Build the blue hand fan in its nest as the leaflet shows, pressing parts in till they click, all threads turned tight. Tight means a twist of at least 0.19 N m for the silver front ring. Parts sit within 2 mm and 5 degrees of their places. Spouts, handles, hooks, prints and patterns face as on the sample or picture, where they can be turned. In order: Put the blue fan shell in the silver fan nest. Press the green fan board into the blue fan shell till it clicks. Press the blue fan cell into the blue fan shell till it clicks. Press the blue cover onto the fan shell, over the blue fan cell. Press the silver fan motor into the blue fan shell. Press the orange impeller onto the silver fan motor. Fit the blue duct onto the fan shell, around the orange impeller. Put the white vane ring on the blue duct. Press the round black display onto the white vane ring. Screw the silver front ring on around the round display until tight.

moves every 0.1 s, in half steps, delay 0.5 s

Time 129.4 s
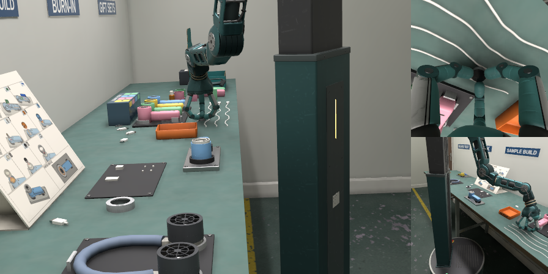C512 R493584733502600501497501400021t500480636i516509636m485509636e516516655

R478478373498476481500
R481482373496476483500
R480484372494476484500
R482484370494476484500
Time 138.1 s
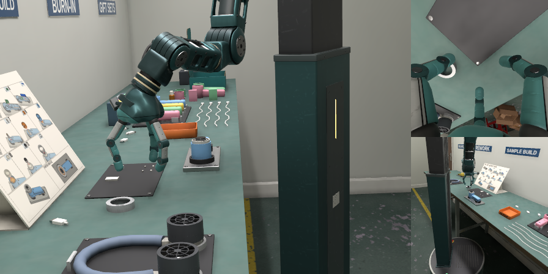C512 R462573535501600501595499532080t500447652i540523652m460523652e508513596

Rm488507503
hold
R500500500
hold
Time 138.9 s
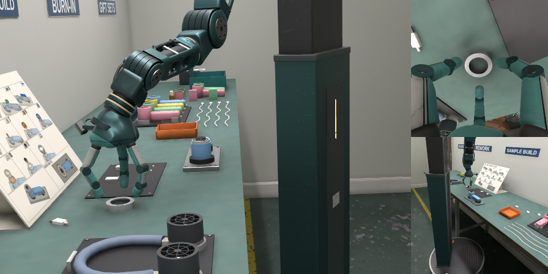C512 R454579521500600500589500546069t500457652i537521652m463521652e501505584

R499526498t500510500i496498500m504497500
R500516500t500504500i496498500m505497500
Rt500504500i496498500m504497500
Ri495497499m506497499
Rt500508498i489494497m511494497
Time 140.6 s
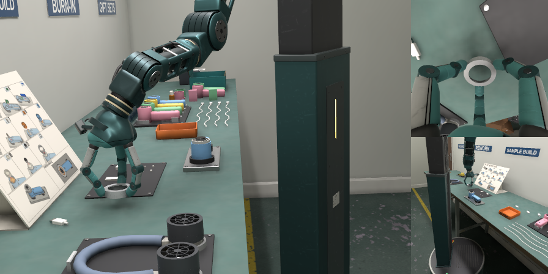C512 R451579526500600500591500542052t500467652i530517652m470517652e501506586

R462478624502530499500
R462480624503530500500
R462480624501530502500
R462482624501528502500
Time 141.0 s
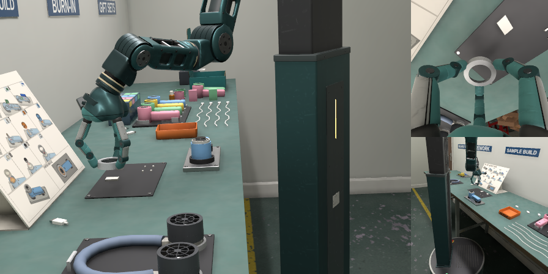C512 R444571550500600499597500523052t500467652i530517652m470517652e505514602

R462484624503528500500
R461488623502530499500
R461488623500530500500
R462490624501530502500
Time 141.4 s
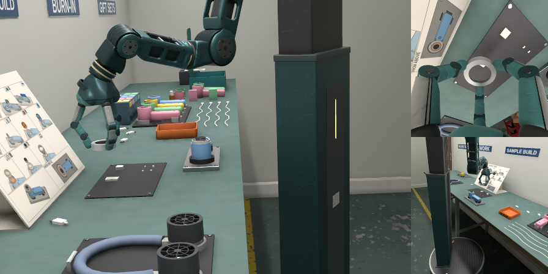C512 R435565579500600499600500499052t500467652i530517652m470517652e507518615

R462492624503530500500
R462494624503530500500
R462498621503528500500
R466504610501526502500
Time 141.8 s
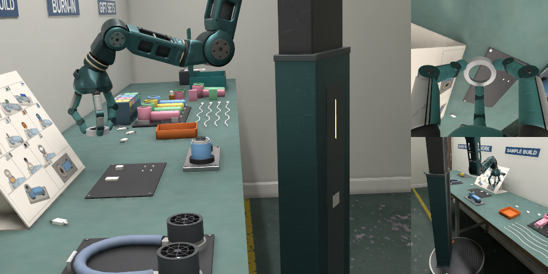C512 R427562605500600499598500478052t500467652i530517652m470517652e505518621

R469508595500522500500
R479512566500516500500
R486514540503510500500
R494512518
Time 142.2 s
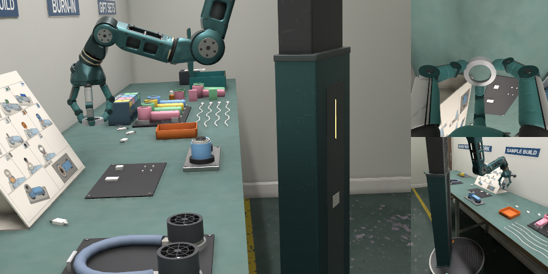C512 R419561631500600500591500458052t500467652i530517652m470517652e499517627

R498504504
hold
hold
hold
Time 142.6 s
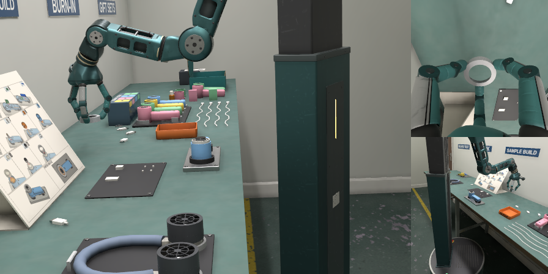C512 R414564646500600499585499447052t500467652i530517652m470517652e494515631

B495500500
B486500500
B474500500
B464500500
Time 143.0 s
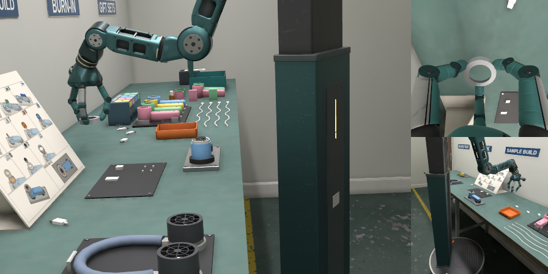C512 R414564647500600500584500446052t500467652i530517652m470517652e494515631

B455500500
B447500500
B440500500
B435500500
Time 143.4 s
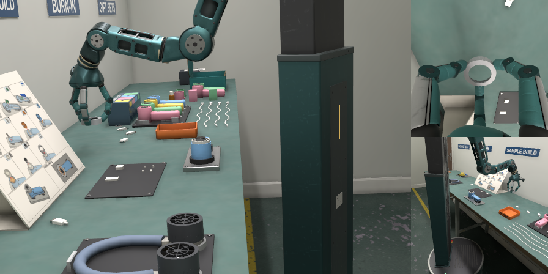C512 R417565644501600500584499446052t500467652i530517652m470517652e498515628

B432500500
B431500500
B430500501
B431500501
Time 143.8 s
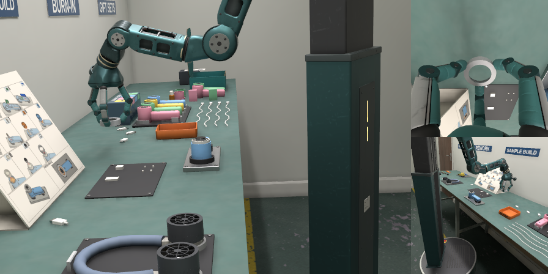C512 R436564632500600500584500446052t500467652i530517652m470517652e516515616

B434500500
B439500500
B446500500
B453500500
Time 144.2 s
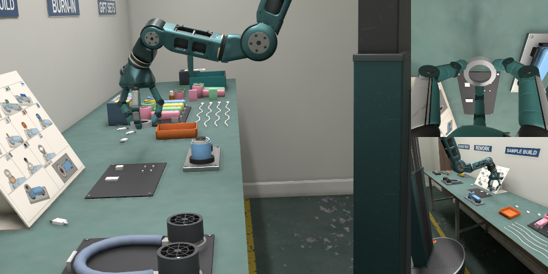C512 R460564616500600500584500446052t500467652i530517652m470517652e540515601

B462500500
B472500500
Ri481490493m519490493 B483500500
B492500500
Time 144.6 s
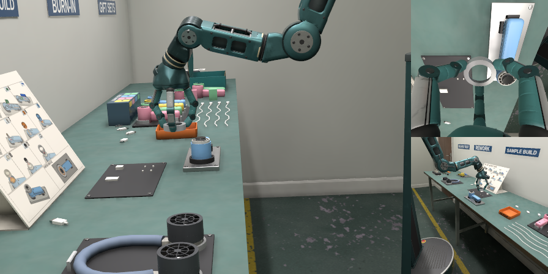C512 R482564602500600500584500446052t500467652i530517652m470517652e562515586

hold
hold
Ri481490493m519490493
Ri481490493m519490493
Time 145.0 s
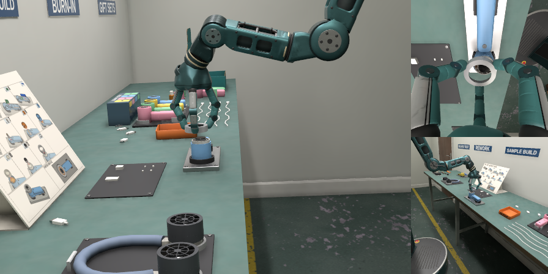C512 R493564595500600500584500446052t500467652i530517652m470517652e573515580

Ri481490493m519490493
Ri481490493m519490493
Ri481490493m519491493
Ri481490493m519491493
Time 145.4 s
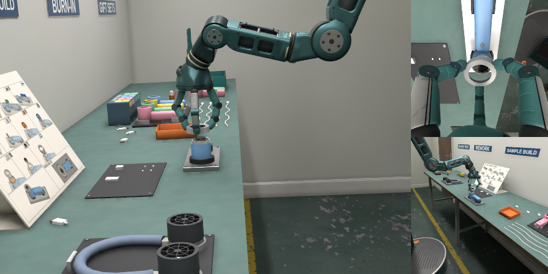C512 R493564595500600500584500446052t500467652i530517652m470517652e573515579

Ri481490493m519491493
Ri481490493m519491493
Ri481490493m519491493
Ri481490493m519491493
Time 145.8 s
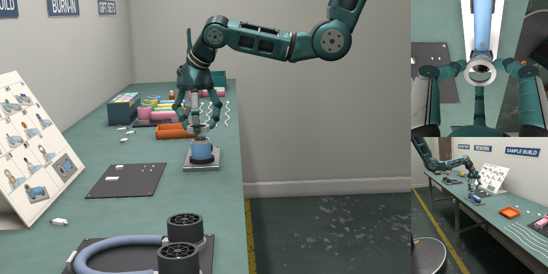C512 R493564595500600500584500446052t500467652i530517652m470517652e573515579

Ri481490493m519491493
Ri481490493m519491493
Ri481490493m519491493
R502504499i481490493m519491493
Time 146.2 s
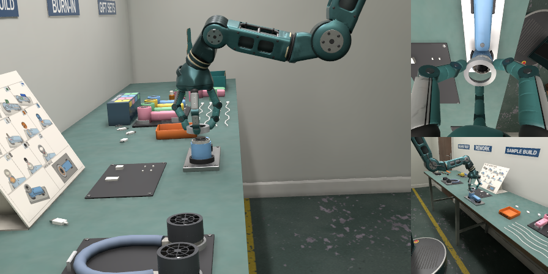C512 R493564595500600500584500446052t500467652i530517652m470517652e573515579

R506512498i481490493m519491493
R509520498i481490493m519491493
R506522501i481490493m519491493
R503520500i481490493m519491493
R500516500i481490493m519491493
R500514500i481490493m519491493
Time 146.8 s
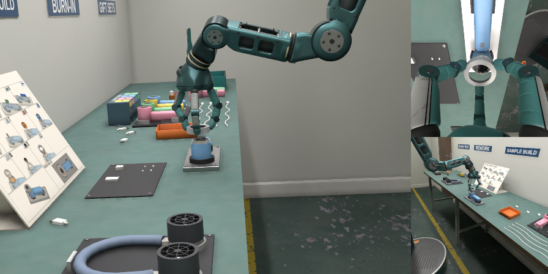C512 R493565594500600500584500446052t500467652i530517652m470517652e574515579

R500514500i481490493m519491493
R500512500500518500500i481490493m519491493
R500506500500556500500i481490493m519491493
R500502500500588500500i481490493m519491493
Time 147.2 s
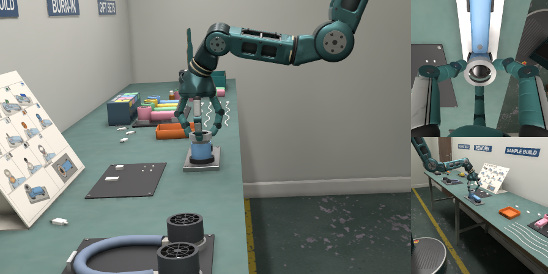C512 R494569594500600500584500446052t500467652i530517652m470517652e575516579

R500502500500600500500i481491493m519491493
R500502500500602500500i481491493m519491493
R500500500500602500500i481491493m519491493
R500500500500602500500i480491493m519491493
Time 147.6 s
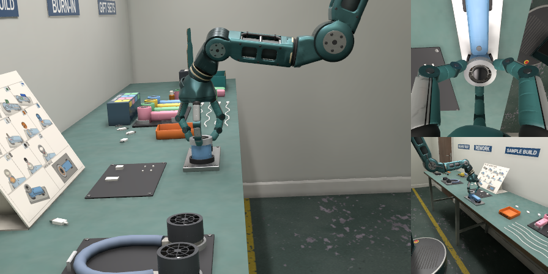C512 R494572594500600500574500433052t500467652i530517652m470517652e573515578

R500500500500602500500i481491493m519491493
R500500500500602500500i481491493m519491493
R500500500499602498500i481491493m519491493
R500500500499602498500i480491493m520491493
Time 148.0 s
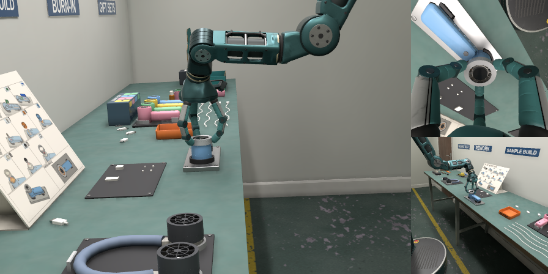C512 R495572594500600500511500401052t500467652i530517652m470517652e563510577

R500500500500602500500i480491493m520491493
R500500500500586500500t500507498i489495497m511495497
R501500502500554500500t500501500i499499500m501499500
R500500500500506500500t500499500i501500500m499500500
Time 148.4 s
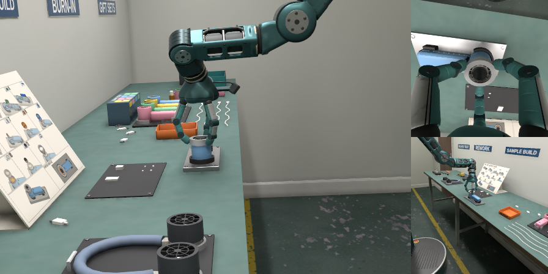C512 R495572594499600500441500419052t500467652i530517652m470517652e549500578

R498500501500448500500t500498500i501501500m499501500
R497502500500406500500t500498500i501501500m499501500
R499502498500390500500t500498500i502501500m498501500
R500500500500388500500
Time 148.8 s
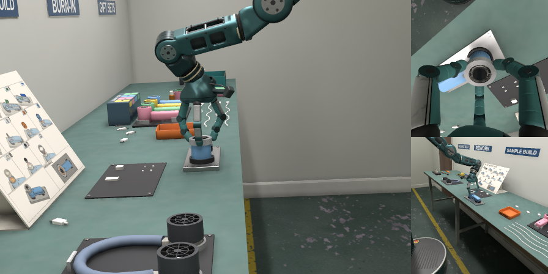C512 R495572594500600500406500465053t500467652i531518652m470518653e540490582

R502500499500388500500i501500500
R503500500503390500500
R503500500501390502500t500499500
R503500500500390500500
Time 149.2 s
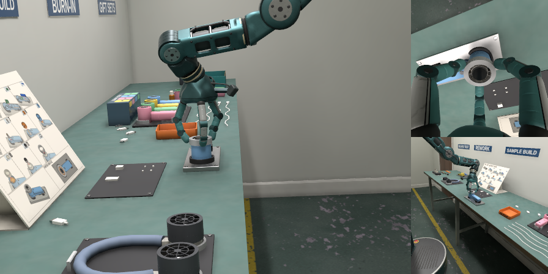C512 R494572594500600499437499422058t500464652i533519652m468519653e548499579

R501500502500390500500t500499500
R500500500501406502500t500504500i496498500m504497500
R500500500501440502500
R500500500500492500500i496498500
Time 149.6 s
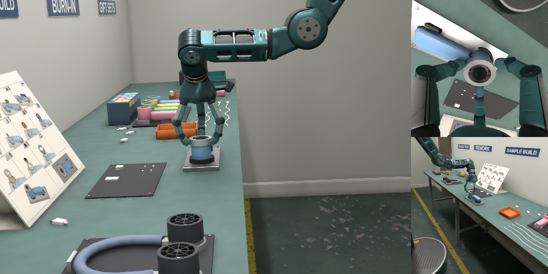C512 R494572594500600500512500401060t500463652i534519652m467519653e562510577

R500500500500552500500t500503499i495497498m505497498
R500502500500594500500t500508497i488493496m513493495
R500502500500610500500t500514495i481489493m519489492
R500500500500612500500t500515495
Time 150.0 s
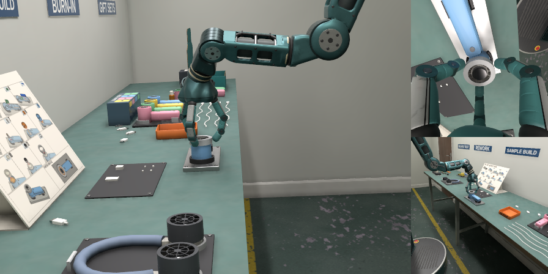C512 R495572594500600500569500428056t500464652i532518652m469518653e573515578

R500500500500612500500t500514496
R498500501500612500500
R498498501499610498500
R498498501499610498500
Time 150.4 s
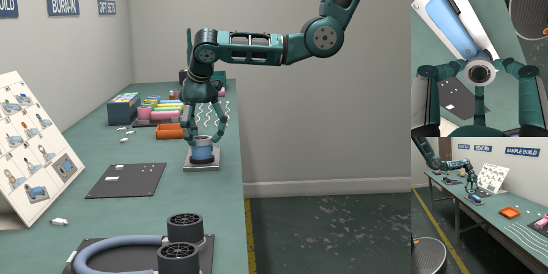C512 R495572594500600500523500403052t500466652i530517652m471517652e565511577

R498500501500610500500
R501498502502594499500t500508498i490494497m510494497
R501498502502560499500t500501500i499499500m501499500
R501500502500510500500t500499500i501500500m499500500
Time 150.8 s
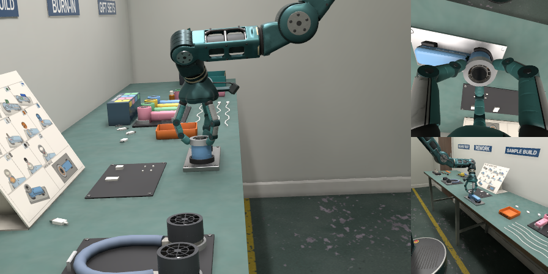C512 R495572594500600500446499416052t500466652i530517652m471517652e550501578

R500500500498450501500t500499500i501501500m499501500
R500500500498410501500t500498500i501501500m498501500
R500500500500394500500
R500500500503392500500
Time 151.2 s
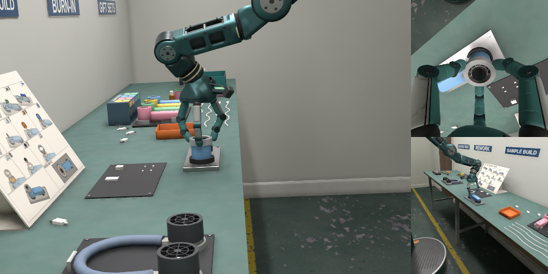C512 R495572594500600500406500466053t500465652i530518652m470517652e539489582

R502500499501394502500
R503500500500394500500
R503500500500394500500
R502502499500394500500i501500500m499501500
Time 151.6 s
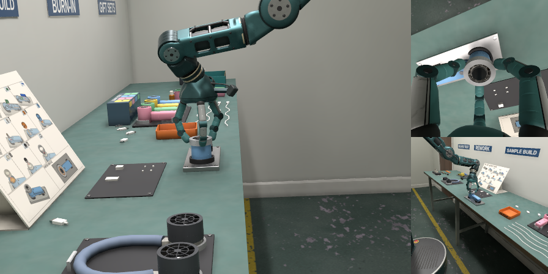C512 R494572594500600499435499424058t500463652i532519652m468518652e547498579

R502502499500394500500t500499500
R501500502501410502500t500504500i496498500m503498500
R500500503501442502500t500503499i495497499m505497499
R500500503501472502500t500509498i489494497m511493497
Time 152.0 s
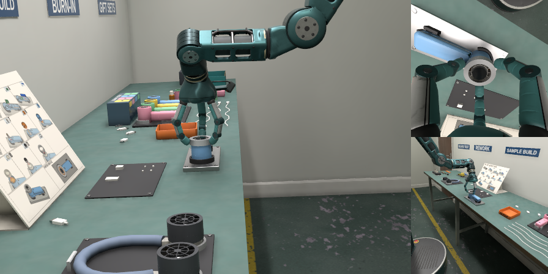C512 R494572594500600499507499400058t500463652i532519652m468519652e561509577

R500500500t500513496i483490494m518490494
Rt500514496i482489493m519489493
hold
hold
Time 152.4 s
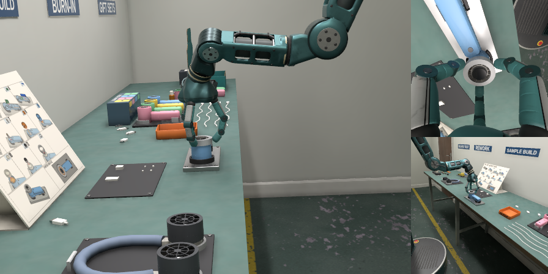C512 R495572594500600500563500423055t500464652i531518652m469518652e572514578

R500500500499542498500
R500500500499584498500
R499500498500606500500
R499500498500608500500
R500500500500606500500
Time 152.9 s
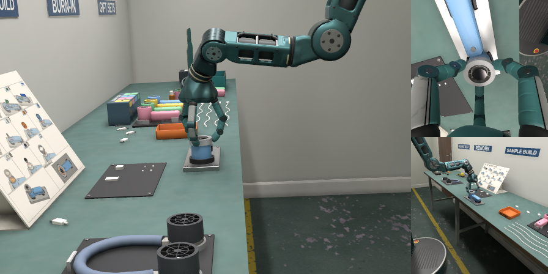C512 R495572594500600500566500425052t500466652i529517652m470517652e572515578

R498500501500606500500
R498500501500606500500
R498500501499606498500
R498500501499606498500
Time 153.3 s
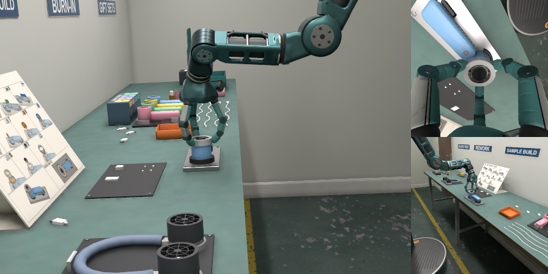C512 R495572594500600500524500403052t500466652i529517652m470517652e565511577

R500500503500602500500t500510497i487493495m514492495
R501500502500574500500t500503499i495497499m505497499
Rt500499500i501500500m499500500
R498500501498472501500t500499500m499501500
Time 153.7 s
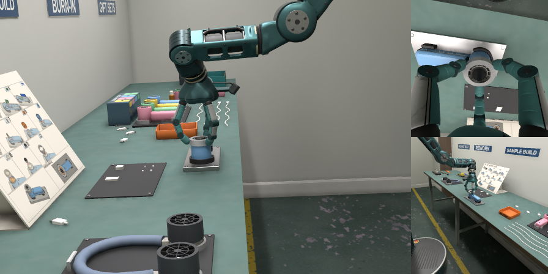C512 R495572594499600500442500418052t500466652i529517652m470517652e547498578

R498500501498422501500t500498500i501501500m499501500
R499500498500398500500t500498500i501501500m498501500
R502500499500394500500
R502500499500394500500
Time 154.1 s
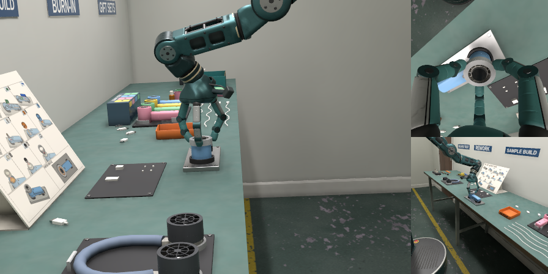C512 R495572594500600501406500466053t500465652i530517652m470518652e539489582

R501502502500394500500
R500500500501392502500i501500500
R503500500501394502500
R503500500500394500500
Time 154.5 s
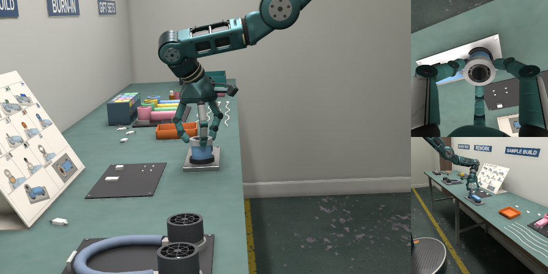C512 R494572594500600500437500422058t500462652i532518652m468519652e549500578

R501500502500400500500t500502500i498499500m502499500
R500500500501430502500t500504500i496498500m504498500
R500502500501470502500
R500502500500528500500t500501500
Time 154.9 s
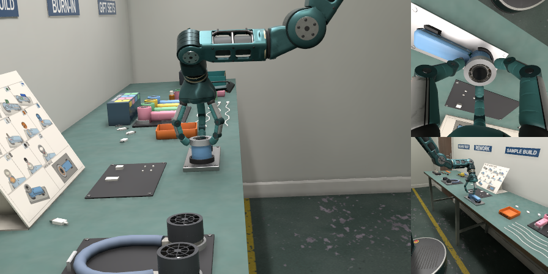C512 R494572594500600500509500400059t500462652i533519652m467519652e564510577

R500502500500576500500t500506498i491495497m509495497
R500502500500602500500t500512496i484491494m516490494
R500500500500606500500t500514496i481489493m519489493
R500500500500606500500t500513496i482490493
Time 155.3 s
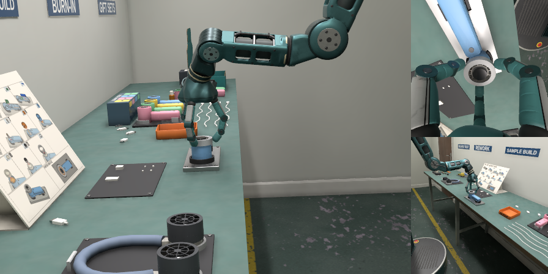C512 R495572594500600500563500423056t500464652i532518652m469518652e572514578

R497500500500608500500
R498500501499608498500
R498498501499606498500
R498498501500606500500
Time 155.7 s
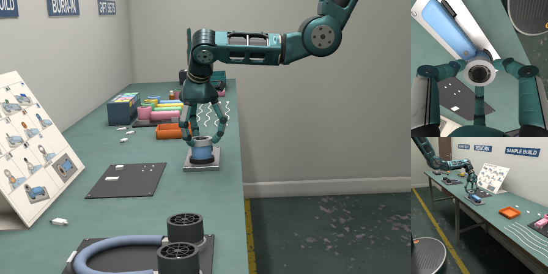C512 R495572594500600500515500401052t500466651i530517652m470517652e562509577

R500500500502600499500t500509497i487492495m514492495
R501498502502572499500t500503499i495497499m505497499
Rt500499500i501500500m499500500
R500500500498470501500t500499500m499501500
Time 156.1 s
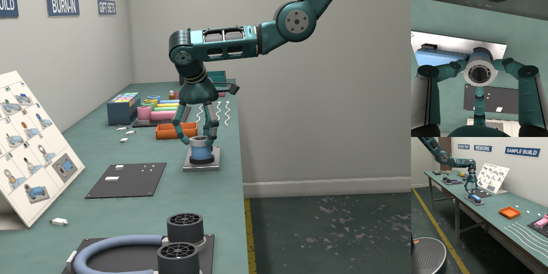C512 R495572594500600500442499419052t500466651i530517652m470517652e547498579

R498500501498420501500t500498500i501501500m499501500
R502502499500394500500m499501500
R500500500500388500500i501501500
R502500499500388500500
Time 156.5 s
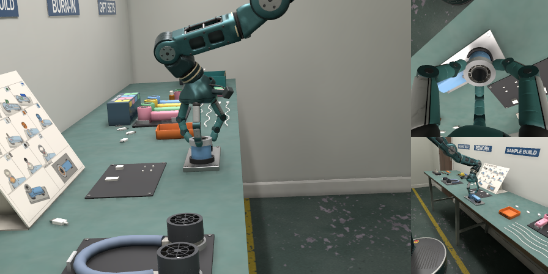C512 R495572594500600501406500466053t500466652i530518652m470517652e539489582

R501500502501388502500
R503500500501388502500
R503500500500390500500
R502500499500390500500m499500500
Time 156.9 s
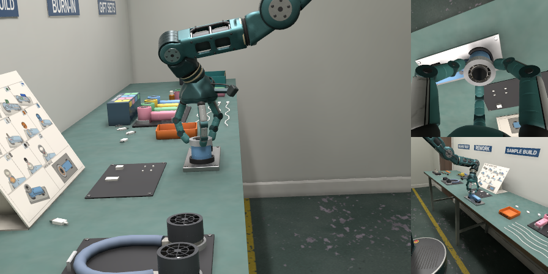C512 R494572594500600500439500421057t500463652i532518652m468518652e550500578

R500502500501388502500t500499500
R500502500501388502500i501500500m499501500
R501500502501396502500t500499501i498499500m502499500
R500498503501426502500t500500501
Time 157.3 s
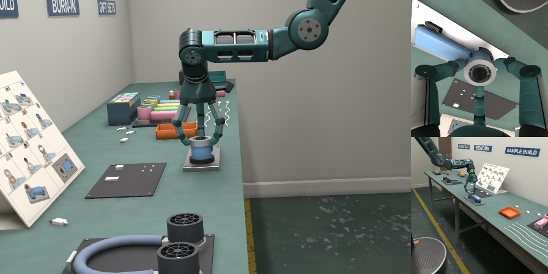C512 R494572594500600499515499401058t500463652i533519652m468519652e565511577

R500498503501460502500t500506499i492495498m508495498
Rt500504500i497498500m503498500
R500500500500496500500t500504499i495497499m505497499
Rt500508498i488493496m512493496
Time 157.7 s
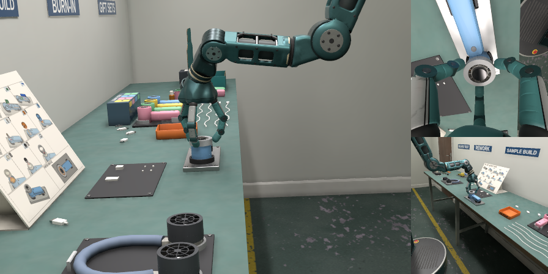C512 R494572594500600500581500442059t500462652i533519652m467519652e575516579

Rt500514495i480489492m519489492
R500502500500506500500
R500500500499540498500
R500500500499576498500t500512496
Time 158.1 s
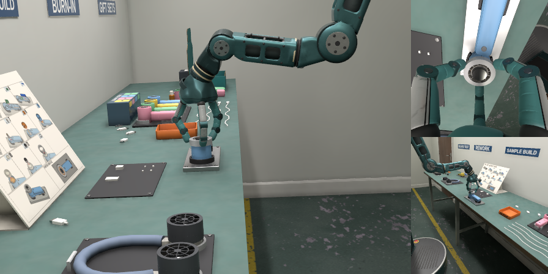C512 R494572594500600501594501465055t500465652i531518652m469518652e577516580

R500500500500594500500
R500500500500598500500
R500500500500598500500
R500500500500598500500
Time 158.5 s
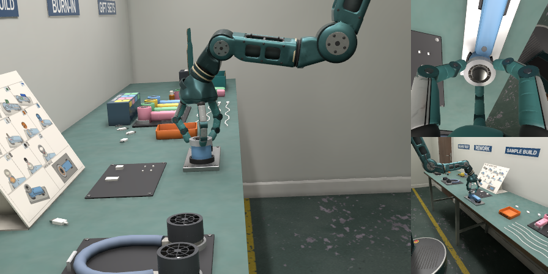C512 R494572594500600500592500461052t500466651i530517652m470517652e576516580

R499500498500598500500
R499500498500596500500
R498500501500582500500
R498500501500568500500
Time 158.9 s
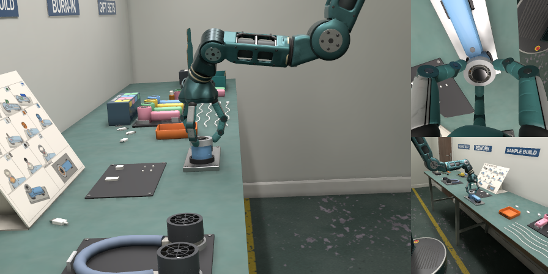C512 R495572594500600500549500413052t500466651i530517652m470517652e568513577

R500500500500562500500
R500500500500560500500
R500500500499558498500i481490493m519490493
R501500502499556498500i481490493m519491493
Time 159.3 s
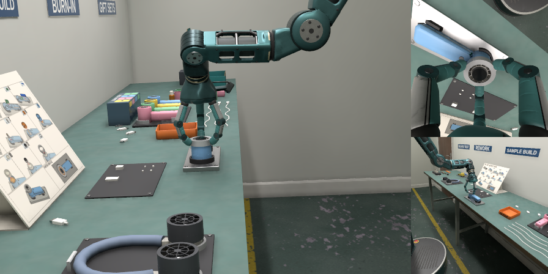C512 R495572594499600500482500402052t500466651i530517652m470517652e556505577

R501500502500546500500i481490493m519491493
R501500502500532500500i481490493m518491493
R500500500500494500500i481490493m518491493
Ri481490493m518491493
